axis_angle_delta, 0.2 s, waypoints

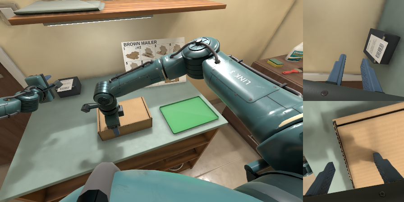R 467 27 85, 12 2 -99, 99 1 12, 75. L 729 283 201, 97 -1 -26, -26 0 -97, 30. Base. Head -18 45. Camera 106 -25 562, 67 -22 -71, -31 -95 0

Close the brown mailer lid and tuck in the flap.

right position: 0.0 0.0 -0.1; rotation: 0.18 0.98 0.06 0.2; gripper: 7.5
left position: 0.1 0.0 -1.2
base: 0.0 0.0 0.0
head: 0.1 0.0
